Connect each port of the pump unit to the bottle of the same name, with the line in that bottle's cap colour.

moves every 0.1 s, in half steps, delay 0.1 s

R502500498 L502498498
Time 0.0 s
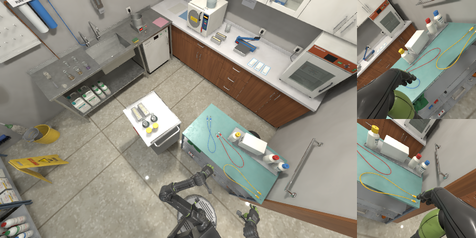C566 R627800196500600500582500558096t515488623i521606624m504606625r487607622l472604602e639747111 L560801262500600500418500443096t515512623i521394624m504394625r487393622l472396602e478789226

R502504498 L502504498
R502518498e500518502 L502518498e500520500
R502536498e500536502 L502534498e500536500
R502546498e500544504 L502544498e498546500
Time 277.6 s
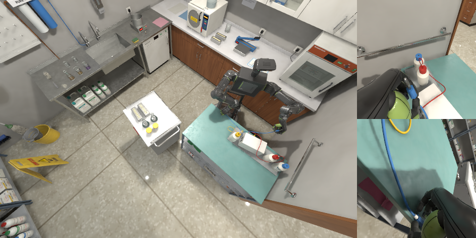C566 R641879442484591538435519426010t517528607i518563606m507543575r490540566l478539560e599792451 L720793348457587476427483567000t516462605i519447608m507455563r490457556l478459551e783782405

R502506504t500505500i500497502
Rt500499500i500497501
Rt500497500i500497501
Rt500497500i500497502
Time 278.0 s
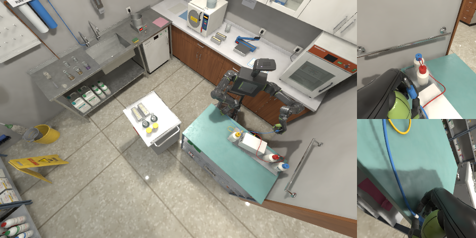C566 R640879442484591538435519426004t518533606i518560606m507543575r490540566l478539560e599792451 L720793348457587476427483567000t516462605i519447608m507455563r490457556l478459551e783782405

Ri500497502
Ri500497502
Ri500497501
Ri500497501
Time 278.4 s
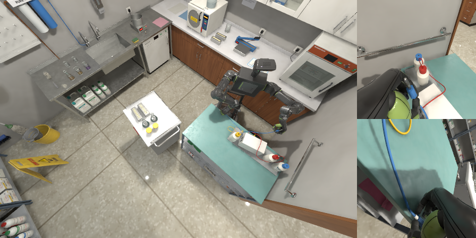C566 R641879442484591538436520426005t518530606i519556607m507543575r490540566l478539560e599792451 L720793348457587476427483567000t516462605i519447608m507455563r490457556l478459551e783782405

Ri500497501
Ri500497501
Rt500501500i500501501l501500499
Rt500505498i500499499m500500498r500500498l501500498
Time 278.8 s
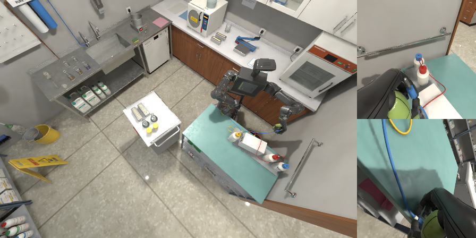C566 R641879442484591538436520426004t518530607i519553607m507543575r490540566l478539560e599792451 L720793348457587476427483567000t516462605i519447608m507455563r490457556l478459551e783782405

R500502506t501508497i501496498m500500497r500500497l501500497
R498500502t501510496i501493497m500500497r500500497
R492496495i502492497m500500497r500500497l501500497
R485496489t501509496m500500497r500500497
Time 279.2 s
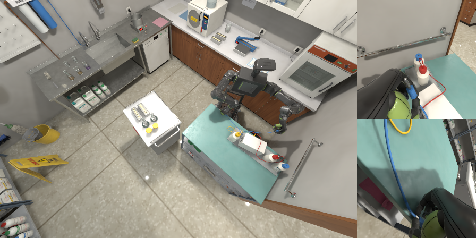C566 R641879442484591539436520426000t518534606i519553607m507543572r490540564l479539557e599792451 L720793348457587476427483567000t516462605i519447608m507455563r490457556l478459551e783782405

R479496482t500508496m500500497r500500497l500500498
R478498480t500509496i498493496m500500497r500500497l500500498
R474494474m500500497l500500498
R471484465t501509496i497493496m500500497r500501497l500501498
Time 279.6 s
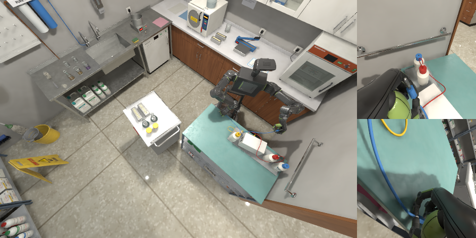C566 R637878438484591539436520426000t518535606i524550607m507543568r490540560l479539555e596790453 L720793348457587476427483567000t516462605i519447608m507455563r490457556l478459551e783782405

R469478459t501508497i496494497m500500497l500501498
R468478455t501505498i496496497m500500497
R466484453i499495497m500501498r499501499l500501499
R462490449
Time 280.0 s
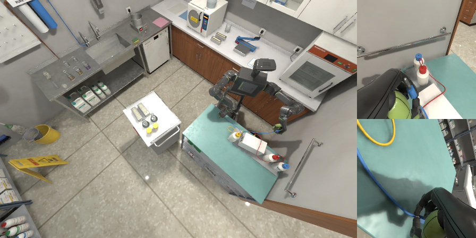C566 R631875429484591539436521426000t516536606i519552609m507543564r490541557l479540552e593787456 L720793348457587476427483567000t516462605i519447608m507455563r490457556l478459551e783782405

R462496445m500501500r500502499l500501500
R462498445e502500498
R462502447e506498495
R462504449e507508493
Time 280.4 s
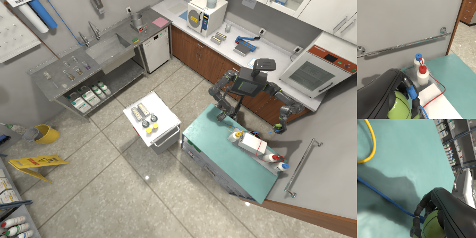C566 R622874416484591539436521426000t516535606i519552609m507544563r490542557l478541552e593786457 L720793348457587476427483567000t516462605i519447608m507455563r490457556l478459551e783782405

R469506457e504510494
R480510474
R487514487
R489514493
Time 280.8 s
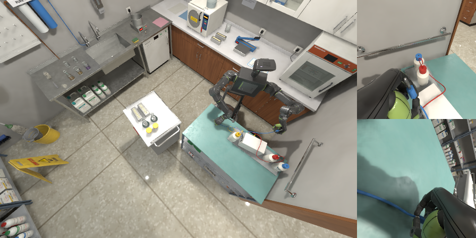C566 R616876407484591539436521426000t516535606i519552609m507544563r490543556l478541552e594787456 L720793348457587476427483567000t516462605i519447608m507455563r490457556l478459551e783782405

R492512495
R494508498
hold
hold
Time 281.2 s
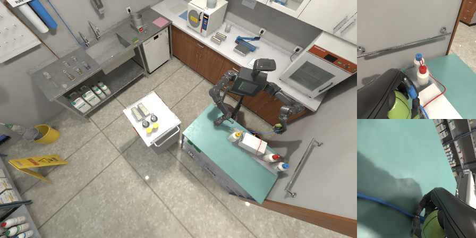C566 R614879405484591539436521426000t516535606i519552609m507544563r490543556l478541552e594789455 L720793348457587476427483567000t516462605i519447608m507455563r490457556l478459551e783782405

hold
hold
L495508508500500498500
L491522515502496494500
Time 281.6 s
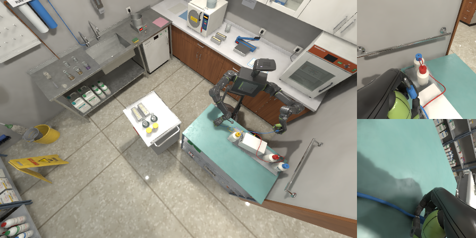C566 R614879405484591539436520426000t516535606i519552609m507544563r490543556l478541552e594789455 L720793348458587476427483567000t516462605i519447608m507455563r490457556l478459551e783782405

L482544525507492487500e484488495
L473564532510490481500e476468496
R498500502 L469574540512488477500e466466493
L466582543514486475500e451468488
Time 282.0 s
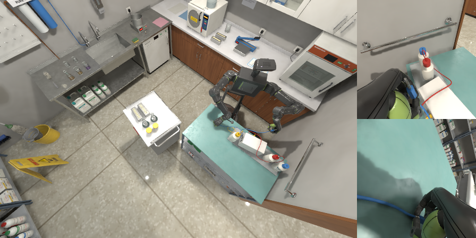C566 R614879405484591539436520426000t516535606i519552609m507544563r490543556l478541552e594789455 L716805353469593479422488561000t516462605i519447608m507455563r490457556l478459551e780780404

L466584543514486475500e441468487
L469584540514486475500e431468488
L476576528518488477500e429474490
Ri502493496 L483566517522492478500e433488490
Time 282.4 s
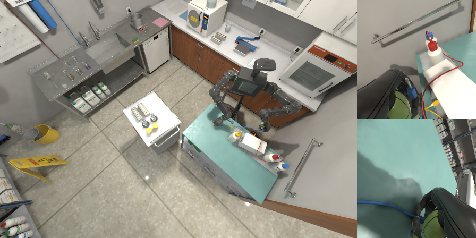C566 R614879405484591539436520426000t516535606i519552609m507544563r490543556l478541552e594789455 L710824362489599487414497552000t516462605i519447608m507455563r490457556l478459551e768773402

Rt502507497i502492495l500501499 L488558503526496480500e437508487
Rt502508497 L491552493530500482500e445522485
Rt502509496i499492494 L491546485527500484500
Rt502510496m500501499 L488542479521500488500
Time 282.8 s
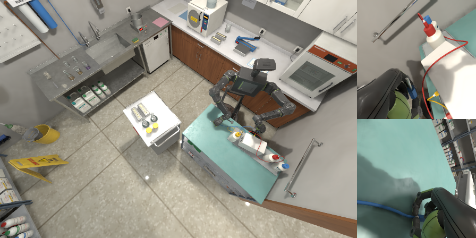C566 R614878405484591538436520426000t517535606i524550608m507545563r490543556l478542551e594789455 L707837363504600507413500549000t516462605i519447608m507455563r490457556l478459551e754773399

Rt502510495i498491494 L484532473508502497500
Rt502509496i501491494 L481520468494502503500
L479512466485500507500
L477506466481500510500
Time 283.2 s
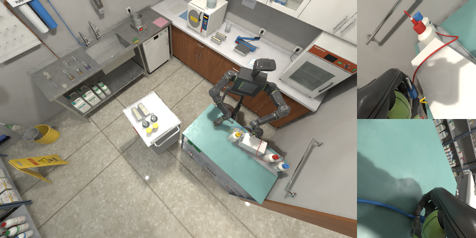C566 R614879405484591539436520426000t516536606i519551609m507546562r490543556l478542551e594789455 L704844356506599511413500550000t516462605i519447608m507455563r490457556l478459551e746779397

Rt503507497i502492495 L481504468479500512500
Rt502506498i501493496 L482504470477500514500
Rt502505498i501494496 L490502481473500516500e514496501
Ri501495496 L495500492468500517500
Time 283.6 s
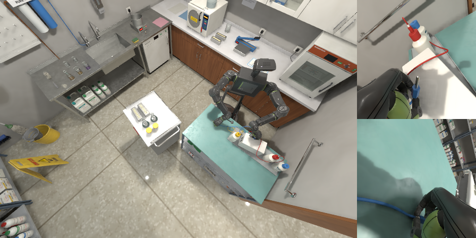C566 R614879405484591539436520426000t516535606i519551609m507545562r490543556l478542551e594789455 L699846348497600495413500549000t516462605i519447608m507455563r490457556l478459551e745781397

Rt502506498i501494496 L498500498470500518500
Rt502507497i501493495 L498502500475502516500
Rt502505499i501494497 L498500500481502512500
Rm500499501 L498500500487500507500i503511493
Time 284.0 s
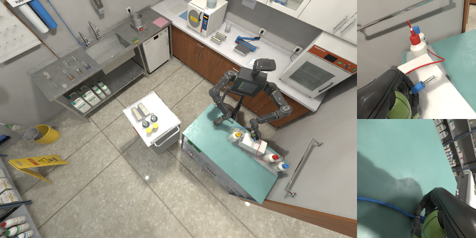C566 R614879405484591539436520426000t516535606i519552608m507545562r490543556l478542551e594789455 L698846346485595474413500550000t516459604i519450606m507455563r490457556l478459551e751780397

Rt502505498i501494496
Rt502507497i502493495 Lt503488494
Rt502508497i502492495 Li503512493
R500498502t502508496i501492494 Li503512492
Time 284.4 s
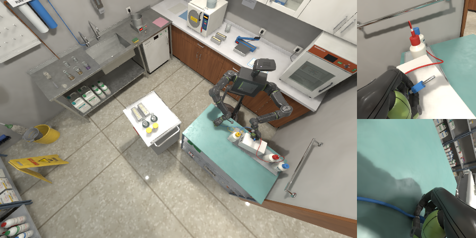C566 R614879405484591539436520426000t516535606i521551608m507545563r490543556l478542551e594789455 L698846346483594470413500550000t516459605i519450607m507455563r490457556l478459551e752780397

Rt501505498i498495497l501499501 Lt503487493
Ri498496497m500500502r500499502l501499502 Li503512491
Rm500500503l501499502
hold
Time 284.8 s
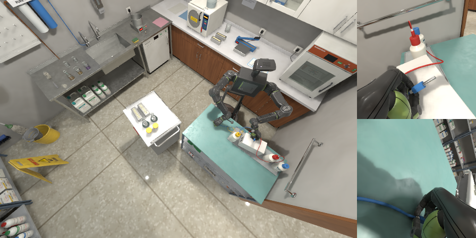C566 R614879405484591539436520426000t516535606i519552609m507544564r490542558l479541552e594789455 L698846345483594471413500550000t516459605i519450607m507455563r490457556l478459551e752780397

Ri501494496r499500501l500500501
Rt502505498m500500499r499500500
Rr500501499l500500499
Rm500500498
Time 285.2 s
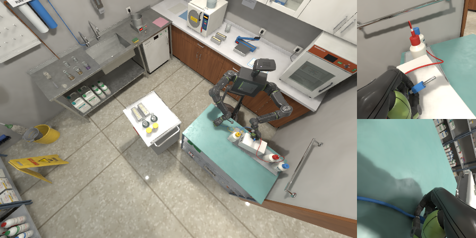C566 R614879405484591539436521426000t516535606i519552609m507544565r490542559l478541553e594789455 L698846346483594471413500550000t516459605i519450607m507455563r490457556l478459551e752780397

hold
Rr500500499
hold
hold
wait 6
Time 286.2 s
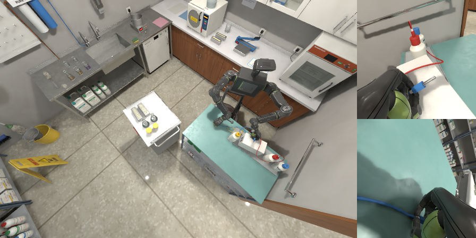C566 R614879405484591539436521426000t516535606i519552609m507544564r490542557l478541552e594789455 L698846346483594471413500550000t516459605i519450607m507455563r490457556l478459551e752780397

hold
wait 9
L500498500
L498498498498500502500
L495498494
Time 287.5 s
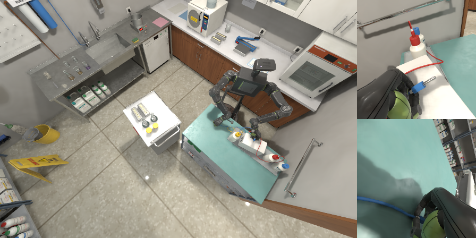C566 R614879405484591539436521426000t516535606i519552609m507544564r490542557l478541552e594789455 L698846345483594470413500550000t516459605i519450607m507455563r490457556l478459551e752780397

L493498489496500502500
L491498487496500502500
L491498485496500504500
L491500487494500503500
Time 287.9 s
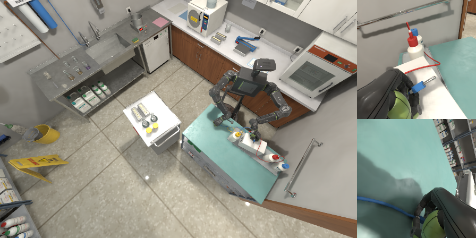C566 R614879405484591539436521426000t516535606i519552609m507544564r490542557l478541552e594789455 L696846342482593468413500550000t516459605i519450607m507455563r490457556l478459551e751781397

L493500489494498503500
L495502492496500504500
L496502496496500504500
L498502498
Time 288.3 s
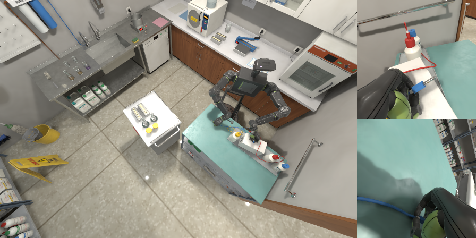C566 R614879405484591539436521426000t516535606i519552609m507544564r490542557l478541552e594789455 L694847339479591464413500549000t516459605i519450607m507455563r490457556l478459551e749782397

L498500500498500500500
hold
hold
hold
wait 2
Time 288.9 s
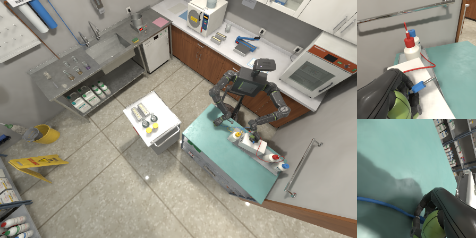C566 R614879405484591539436521426000t516535606i519552609m507544564r490542557l478541552e594789455 L694847339479591463413500549000t516459605i519450607m507455563r490457556l478459551e749783397

L502502502
L502504502t502494496i501505495m500500502r500501502l500501501
L500504502t501504500i499493499m499501507r500501504l501501503
L500504502t501512502i498485500m500503508r500502508l500501505
Lt501513503m500501509l501501505
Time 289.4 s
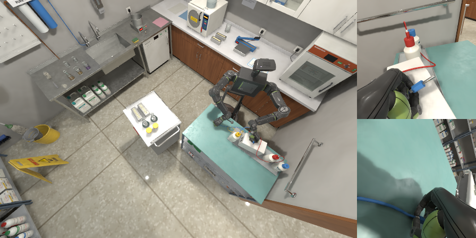C566 R614879405484591539436521426000t516535606i519552609m507544564r490542557l478541552e594789455 L694848339479591463413500549000t516459604i519448607m507456565r490458558l478459552e749783396

Lt500511503i498490501m500500507r500500504l500501502
L501502506t499507501i499494500r500500502l500500502
L503502508t499505501m499499504r500500502l500500502
Lt499504501
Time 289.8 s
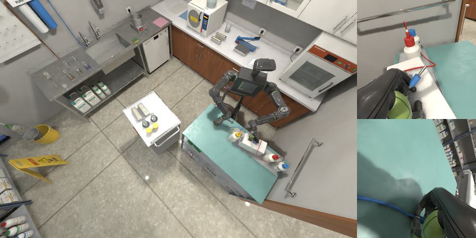C566 R614879405484591539436520426000t516535606i519552609m507544564r490542557l478541552e594789455 L694848339479591463413500549011t518471606i517434608m506457575r490459564l478461557e749783396

Lm499500500l501501502
L502502504t500496499i501505498m500500497r500500499l501500500
Lt500490497i502511496r500500497l501499498
Lt500486495i502513494m501500497l501499497
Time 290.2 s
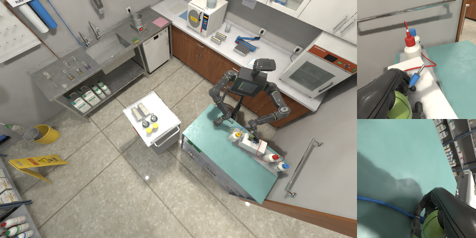C566 R614879405484591539436521426000t516535606i519552609m507544564r490542557l478541552e594789455 L694848340479591463413500549013t518472606i517433607m506456575r490459566l478461559e750783396

Lt499503501i499498501m500500501r500500502l500500502
Lt499508503i498493503r500500502l500500502
Li498491504m500500503r500500502l500500502
Lt499505502i499494502m500500502l500501501
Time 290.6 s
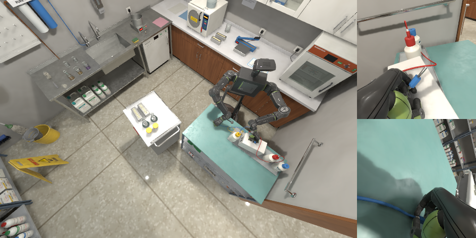C566 R614879405484591539436521426000t516535606i519552609m507544564r490542557l478541552e594789455 L695849340480591463413500549006t518468605i518437607m506456573r490459565l478460559e750783396

Lt498513503i498486501
L502502502498500502500t497515501i498484500m500500501
L502504502496500504500t497515500i498486499
L500504502494500505500t498510499i499492499
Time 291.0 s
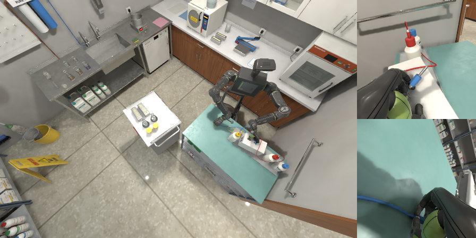C566 R614879405484591539436520426000t516535606i519552609m507544564r490542557l478541552e594789455 L695848340479590462413500549024t517479607i516424608m506456575r490460566l478461560e750783396

L500504502492500505500t500500499i500501500m500500499
L498506504490502505500t500490498i501511499m500500497r500500498l501499498e502500500
L498506504490500505500t501484496i502517496r500500497l501499497
L500504502494500503500t501485496i502515496m500500497r500500497
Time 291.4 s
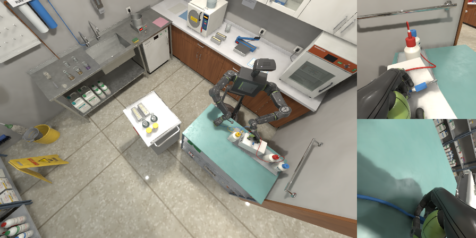C566 R614879405484591539436521426000t516535606i519552609m507544564r490542557l478541552e594789455 L694848339475587457413500549028t516482606i516422607m506456574r490459565l478461559e752783397

L500504502496500502500t500506501i499496501m500500501r500500502l500500502
Lm500500502l500500502
Lr500500503l500500503
Li500498501r500500503l500500502
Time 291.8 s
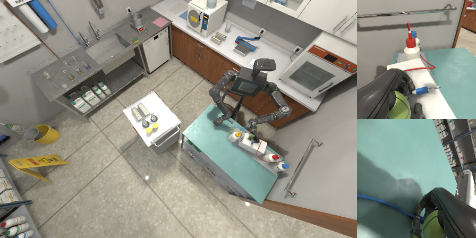C566 R614879405484591539436520426000t516535606i519552609m507544564r490542557l478541552e594789455 L694848339474585454413500549021t517478606i517427607m506457573r490460565l479461559e752783397

hold
Ll500500502
hold
Ll500500501
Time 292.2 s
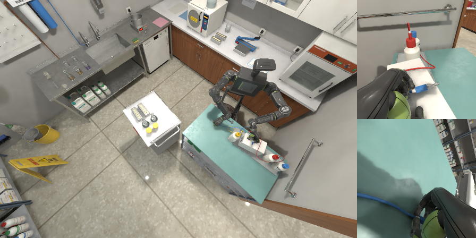C566 R614879405484591539436521426000t516535606i519552609m507544564r490542557l478541552e594789455 L694848340475585454413501549026t516481606i517425607m506456574r490460567l479461560e752783397

Lt501490500i501510500r500500499l500500499
L504504500502500500500t500497500i500504499
L504502498506500499500t500498500i500503500
L504500498508500497500t500499500i500502500
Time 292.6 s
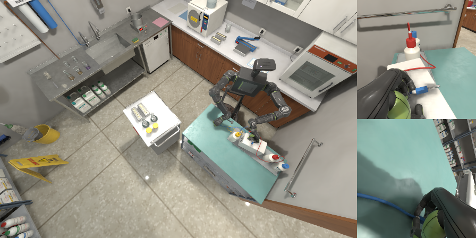C566 R614879405484591539436521426000t516535606i519552609m507544564r490542557l478541552e594789455 L694848340475586455413501549017t517476606i517431607m506456574r490460566l479461560e751783397

L506500499510502495500t500497499i501508498m500500498r500499498l500500498
L508502497513502493500t500490497i502513495m500500497r500500497
L510504497511500493500t501488496i503514494m500500497r500500497l501500497
L508504499506500497500t501489497i502511497m500500497r500500497
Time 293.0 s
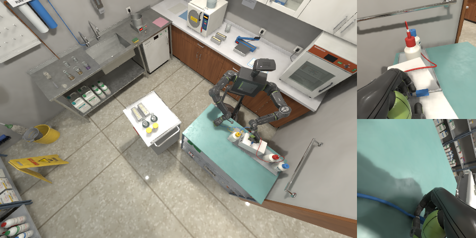C566 R614879405484591539436521426000t516535606i519552609m507544564r490542557l478541552e594789455 L696849339479590463413500549011t517473605i518438605m506457572r490460564l479461558e751783397

L504502500504500498500t500503502i498492505m500500502r500500502l500500502
Lt499507503i497487506r500499503
Lt499509504i497487504
Li498491503m500500502r500500502l500500501
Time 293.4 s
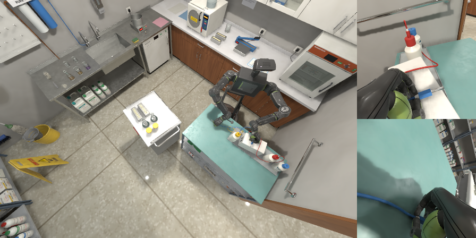C566 R614879405484591539436520426000t516535606i519552609m507544564r490542557l478541552e594789455 L697849339480592466413500549006t518468604i518439606m506457572r490460564l479461558e751783396

Lt499505503
Lt499503501i499498501
Lt500496499i501505498m500500498r500500498l500500499
Lt500491497i502510496m500500497r500500497l501500497
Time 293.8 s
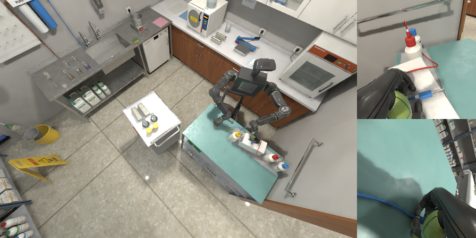C566 R614879405484591539436520426000t516535606i519552609m507544564r490542557l478541552e594789455 L697849339480592466413500549013t518472606i517433607m506457574r490460566l479461559e751783397

Lt500487496i502513495m500500497
Lt499503502i499497502m500500499l501500500
Lt499509504m500500502r500500502l500500502
Lt499511504i499491504
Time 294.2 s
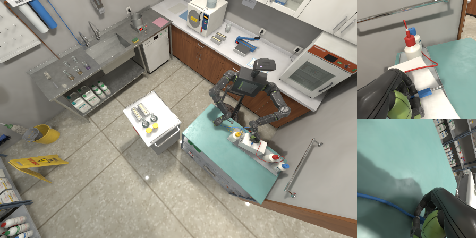C566 R614879405484591539436521426000t516535606i519552609m507544564r490542557l478541552e594789455 L697849339480592466413500549002t518465603i518440605m506457571r490460564l479461557e750783396

Lt499509504i499494503m500500502
Lt498507503i499495503m500500502l500500501
hold
hold
Lt498504501
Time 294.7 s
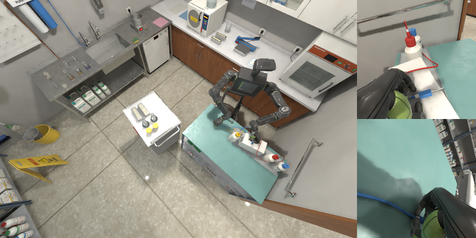C566 R614879405484591539436521426000t516535606i519552609m507544564r490542557l478541552e594789455 L697848339480592466413499549013t518473606i517434608m506457575r490460566l479461559e751783397

hold
Lt498503501i499498501
Lt498502501
hold
Lt498501500
hold
Lt498500500
hold
Lt499499499i499499501
Lt499499499
Li499500501
L498502502
L496498500500500500500
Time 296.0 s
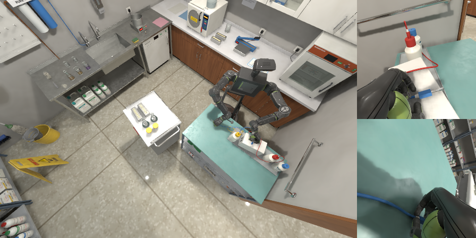C566 R614879405484591539436520426000t516535606i519552609m507544564r490542557l478541552e594789455 L697849339481592466413500549012t516473605i517434607m506457575r490460566l479461559e750783396

Lt501500501
Lt501499502
Li500500501
Li500501501
L500500502
hold
Lt501500500
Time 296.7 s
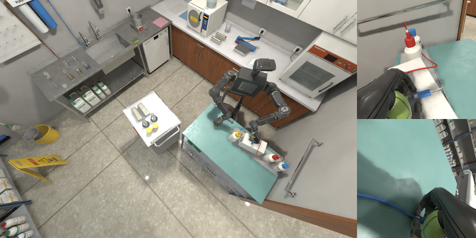C566 R614879405484591539436521426000t516535606i519552609m507544564r490542557l478541552e594789455 L696848338481592466413500549011t517472606i517434608m506457575r490460566l479461559e750783396

hold
hold
Li500500499
hold
hold
Lt499500500
hold
hold
Lt499501501
hold
hold
hold
Lt499501501
hold
Lt499502501
hold
hold
hold
hold
Lt498501500
hold
hold
Lt499501501
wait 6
Lt500501501
hold
hold
hold
